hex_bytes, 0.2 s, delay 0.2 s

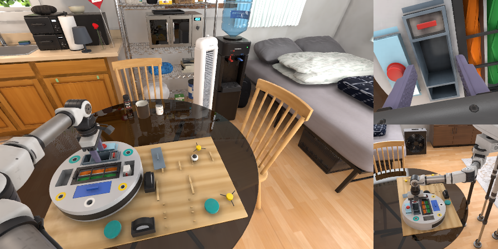R -369 546 503, 1 100 0, 19 0 -98, 56. Base. Camera 656, 0 61 79, 100 0 0

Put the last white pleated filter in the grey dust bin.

87187C7898288D4688AEB800800800
